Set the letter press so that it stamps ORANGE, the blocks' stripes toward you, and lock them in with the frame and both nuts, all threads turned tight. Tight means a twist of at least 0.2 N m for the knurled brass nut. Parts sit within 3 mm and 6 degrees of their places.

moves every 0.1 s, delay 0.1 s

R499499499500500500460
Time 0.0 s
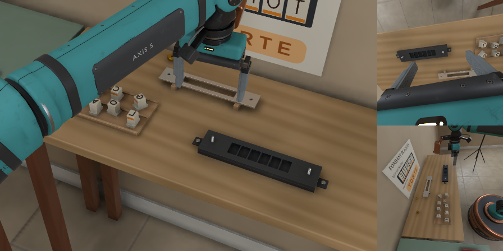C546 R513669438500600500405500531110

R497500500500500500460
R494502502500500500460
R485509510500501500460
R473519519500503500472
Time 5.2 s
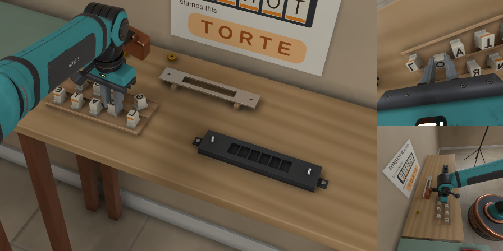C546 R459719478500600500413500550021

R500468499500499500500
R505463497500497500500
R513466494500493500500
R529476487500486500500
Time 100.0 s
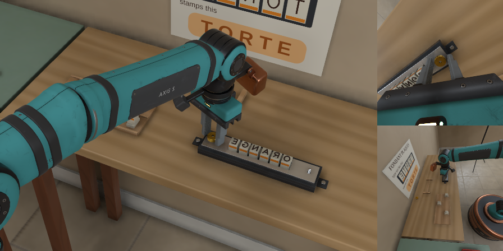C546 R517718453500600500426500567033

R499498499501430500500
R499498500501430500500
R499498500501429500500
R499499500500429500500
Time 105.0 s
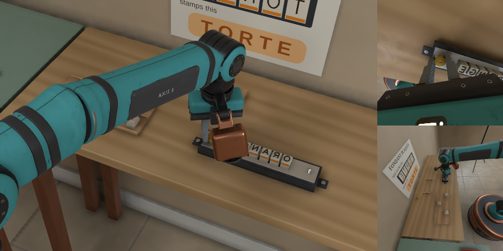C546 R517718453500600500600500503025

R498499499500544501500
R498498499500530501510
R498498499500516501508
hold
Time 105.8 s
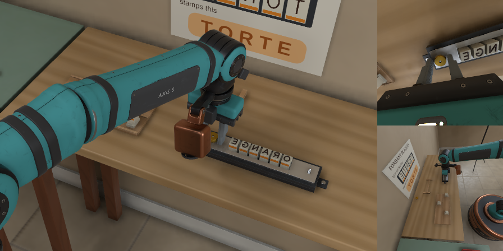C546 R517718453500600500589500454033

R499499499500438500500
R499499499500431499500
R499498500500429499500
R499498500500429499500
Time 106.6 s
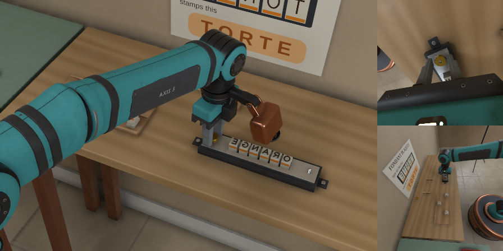C546 R517718453499600499550501587033

R498498500501429500500
R499498499501429500500
R499498499501430499500
R499499499501430500500
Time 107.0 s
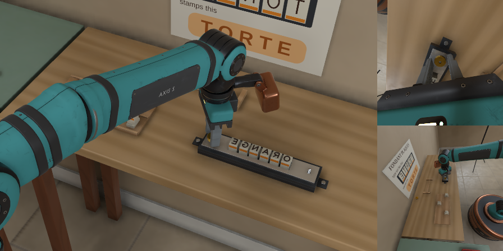C546 R517718453500600500469500595033

R499499499501430500500
R499499499500429500500
R499498499500429500500
R499498500500429500500
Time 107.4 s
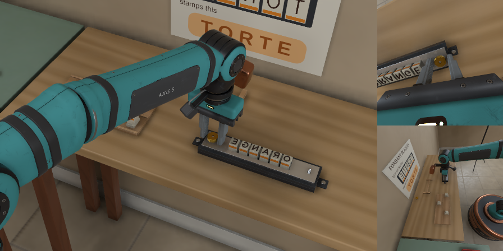C546 R517718453500600500409500541033

R499498500500430500500
R499499500500430500500
R499499499500429500500
R499499499500429501500
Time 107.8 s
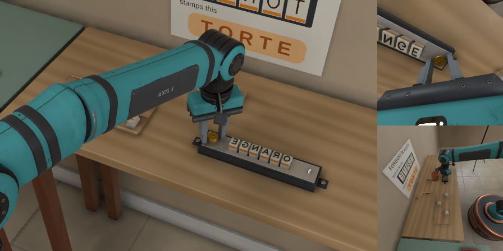C546 R517718453501600500408500460033

R499498499500429501500
R499498500500430501500
R499499500500430500500
R499499499500430500500
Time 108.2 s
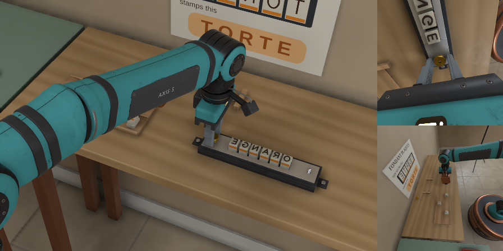C546 R517718453500600500468500405033

R499499499500429500500
R499498499500433500500
R499498500500452500500
hold
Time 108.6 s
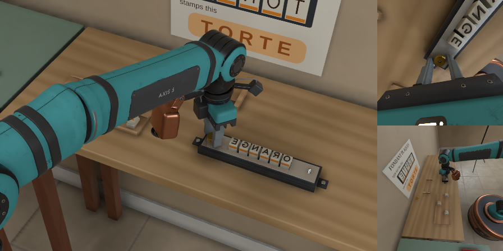C546 R517718453500600500547501412033

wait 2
R499499499
hold
R499499499500500500487
hold
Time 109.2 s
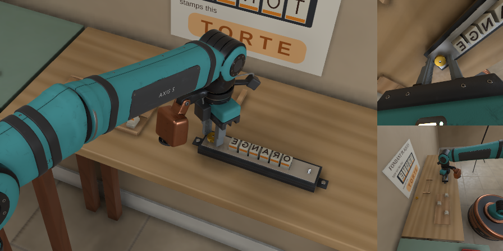C546 R517718453500600500558500419033

hold
hold
R499499499500512500500
R499499499500534500500
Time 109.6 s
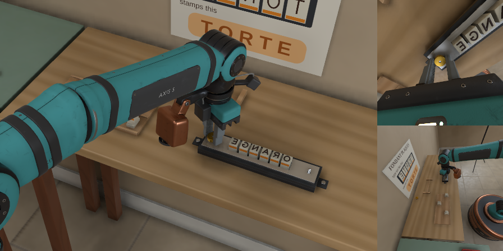C546 R517718453500600500558500418025

R499499499500555500500
R499499499500566500500
R499499499500570500500
R499499499500571500500
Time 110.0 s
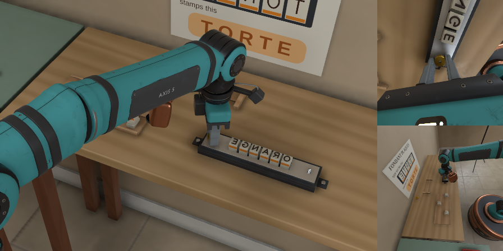C546 R517718453500600500500500400025

R499499499500571500500
R499499499500571500500
R499499499500570500500
R499499499500570500500
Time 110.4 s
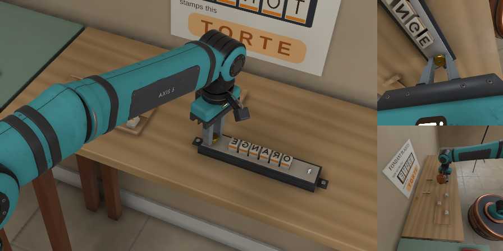C546 R517718453500600500426500433025

R498499499500570500500
R498499499499571500500
R498499499499571500500
R498499498499571500500
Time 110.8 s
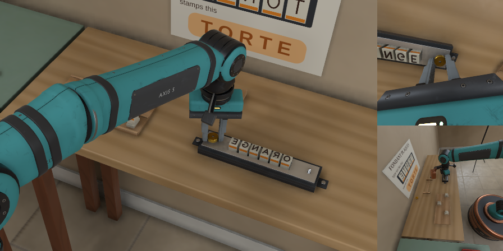C546 R517718453500600500400500510025

R498499498500571500500
R498499498500571500500
R498499499500571500500
R498499499499570500500
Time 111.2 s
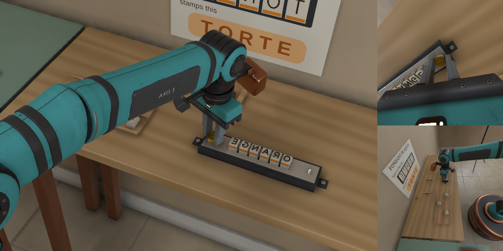C546 R517718453500600501441499581025

R498499499499570500500
R498499499499570500500
R498499499499571500500
R498499499499571500500
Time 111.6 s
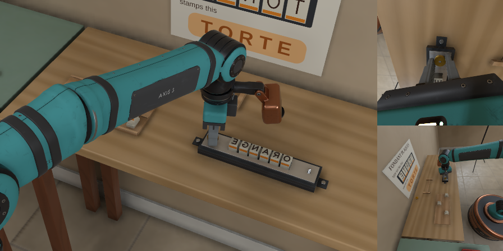C546 R517718453500600501519499598025

R498499499499571500500
R498499499499571501500
R498499499500570501500
R498499499500570501500
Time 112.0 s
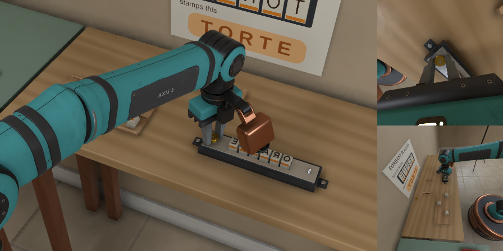C546 R517718453500600500586499551025

R498499499500567501500
R498499499500562501500
R498498499500551501500
R498498499500537501500
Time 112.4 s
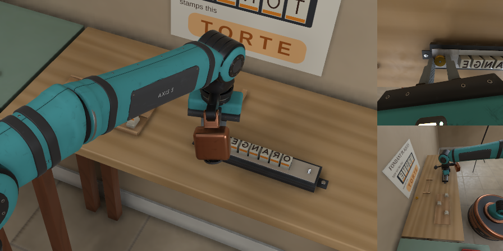C546 R517718453501600500597500477025

R498498499500523501510
R498498499500511501508
hold
R499499500
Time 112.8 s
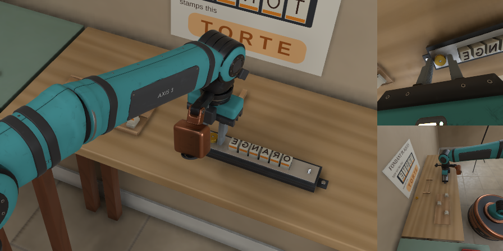C546 R517718453500600500587500451033

R499499500500488500500
R499499500500467500500
R499499499500447500500
R499499499500436500500
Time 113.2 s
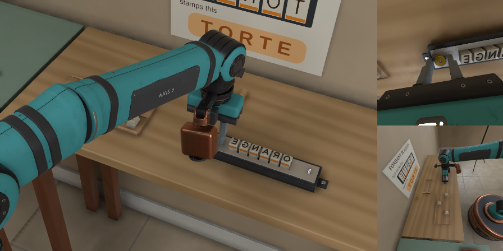C546 R517718453500600500596500471033

R499499499500432499500
R499498499500431499500
R499498500500431499500
R499498500500432500500
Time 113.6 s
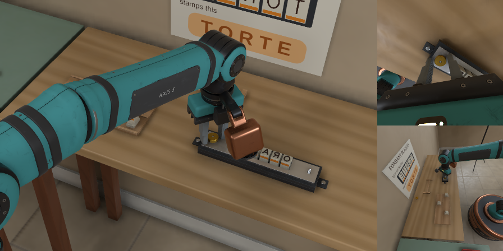C546 R517718453500600500588500548033

R499499500500432500500
R498499499501432500500
R498499499501432500500
R499498499501432500500
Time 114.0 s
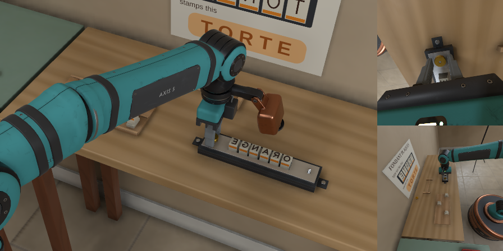C546 R517719453500600500527501596033

R499498499500432500500
R499498499500432500500
R499499499501432500500
R499499499501432500500
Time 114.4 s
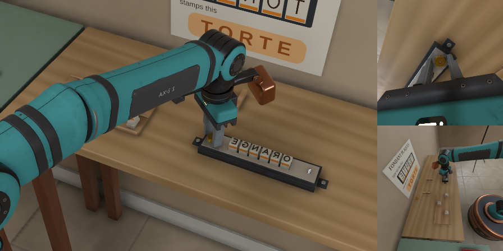C546 R517718453500600499449501586033

R499499499501444500500
R499498500500465500500
hold
hold
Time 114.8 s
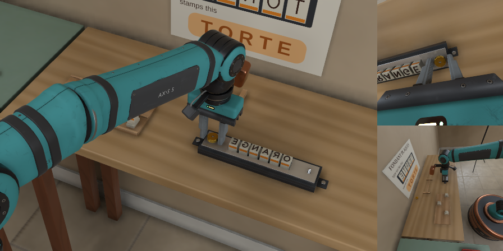C546 R517718453500600500409500543033

R499499499
hold
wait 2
R499498500501500500482
hold
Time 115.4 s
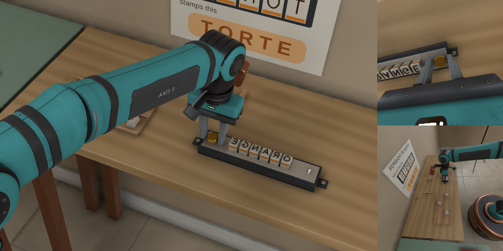C546 R517718453500600499409500541033

hold
hold
R498499499500511500500
R498499499500532500500
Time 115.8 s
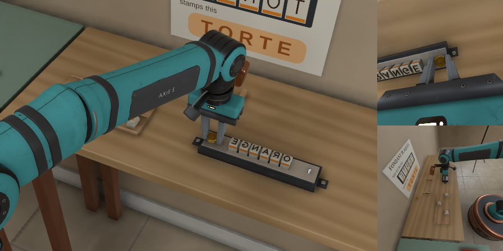C546 R517718453500600500409500541025

R498499499500551500500
R498499499500561500500
R499499499500564500500
R499499499499565500500
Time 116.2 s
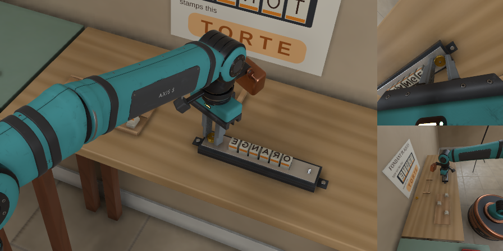C546 R517718453500600500438500578024

R499499499499565500500
R499499499499565500500
R499499499499564500500
R498499499499564500500
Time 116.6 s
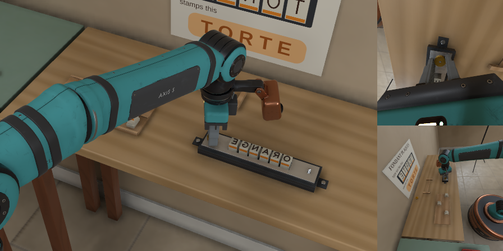C546 R517718453500600500509500600024

R498499499499562500500
R498499499499558500500
R498499499499550500500
R498499499500542500500
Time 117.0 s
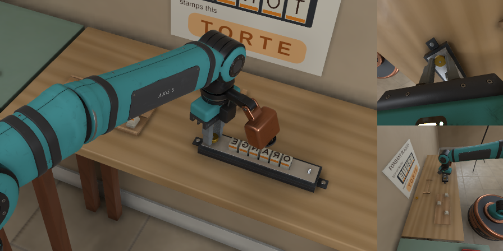C546 R517718453500600500574500568024

R498499499500534500500
R498499499500528501500
R498499499500522501500
R498499499500516501500
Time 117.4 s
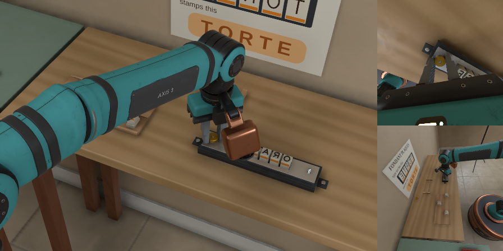C546 R517719453501600500595499530025

R498499499500511500500
hold
hold
hold
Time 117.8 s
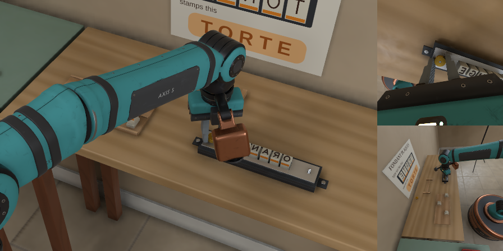C546 R517719453500600500599500515025

hold
R499499499500500500500
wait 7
R499499499500500500510
hold
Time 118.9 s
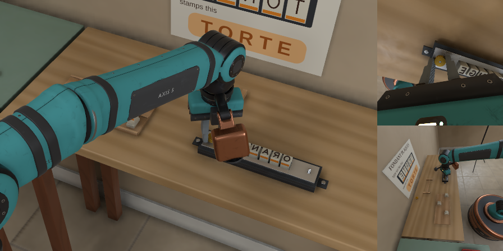C546 R517719453500600501599500515025

hold
R499498500
R499497500
R498494500
R498489499
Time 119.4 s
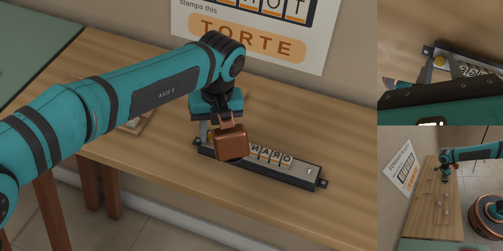C546 R517718453500600500599500515035

R498479499
R499471499499498500503
R499470499499492501500
R498475499499482501500
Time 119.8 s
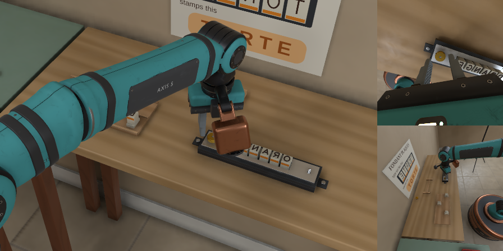C546 R517712453500600500599500516038

R498484499499467502500
R498492499499454503500
R499497499498444503500
R499498499498439503500
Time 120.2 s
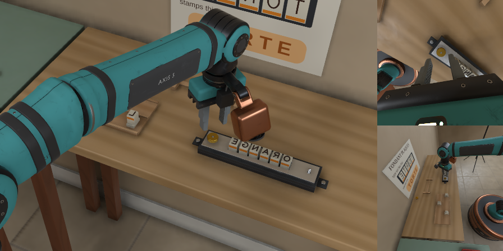C546 R517707453498600498585503553038

R499498498497436503500
R499499498496435502500
R500499498496435501500
R500499498496435500500
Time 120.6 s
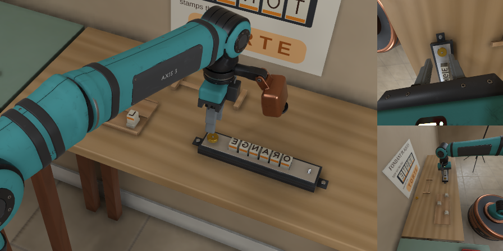C546 R517707453498600492526508596038

R500498498496435499500
R500498501496435499500
R498498510497435498500
R494499522497435497500
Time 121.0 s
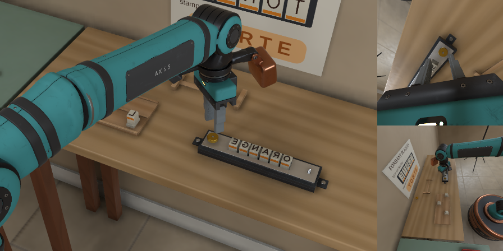C546 R518707453506599489452513587038

R487499540498435496500
R482499556498435496500
R477499570499435496500
R475499577500436497500
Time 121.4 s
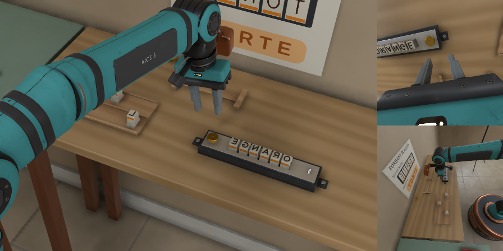C546 R514707467517598494406518529038

R473498580501436498500
R472498581501436499500
R471498581501435499500
R470499581502438500500
